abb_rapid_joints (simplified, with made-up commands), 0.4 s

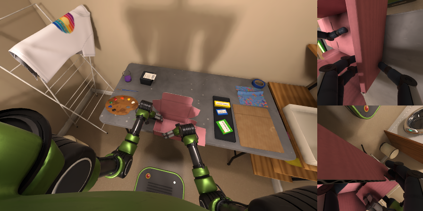R joints -23 -7 100 -2 -68 -103, 427 11 795, -5 63 -78, -69 54 48, 65, tips 0 -37 143, 12 42 146, -12 49 147. L joints -6 4 92 -6 -85 -86, 525 107 802, 13 -58 -81, 15 81 -56, 38, tips 0 27 145, 12 -34 146, -12 -22 146. Torso joints 656. Base. Camera 99 15 1650, 54 12 -83, 21 -98 0
T_ROB_R: MoveAbsJ [-22.8,-7.1,100.2,-2.0,-67.8,-102.8], v10, fine, tool0;
T_ROB_R: g_MoveTo 65.3;
T_ROB_R: Set_thumb [0.0,-36.9,143.3];
T_ROB_R: Set_index [11.5,42.4,146.4];
T_ROB_R: Set_middle [-11.5,48.6,146.5];
T_ROB_L: MoveAbsJ [-6.0,3.9,91.5,-5.8,-84.6,-86.3], v10, fine, tool0;
T_ROB_L: g_MoveTo 37.7;
T_ROB_L: Set_thumb [0.0,26.7,145.5];
T_ROB_L: Set_index [11.5,-34.0,146.3];
T_ROB_L: Set_middle [-11.5,-22.1,146.4];
Set_torso [656.3];
Set_base [0.0,0.0,0.0];

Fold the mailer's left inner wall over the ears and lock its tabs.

T_ROB_R: MoveAbsJ [-22.5,-6.7,97.9,-0.6,-68.3,-102.7], v30, fine, tool0;
T_ROB_R: g_MoveTo 71.8;
T_ROB_R: Set_thumb [0.0,-45.6,145.5];
T_ROB_R: Set_index [11.5,42.7,146.4];
T_ROB_R: Set_middle [-11.5,43.3,146.7];
T_ROB_L: MoveAbsJ [-10.1,5.3,90.4,-13.5,-88.1,-82.4], v80, fine, tool0;
T_ROB_L: g_MoveTo 20.5;
T_ROB_L: Set_thumb [0.0,16.1,142.6];
T_ROB_L: Set_index [11.5,-26.6,145.3];
T_ROB_L: Set_middle [-11.5,-13.2,144.0];
Set_torso [655.3];
Set_base [0.1,-0.1,0.0];
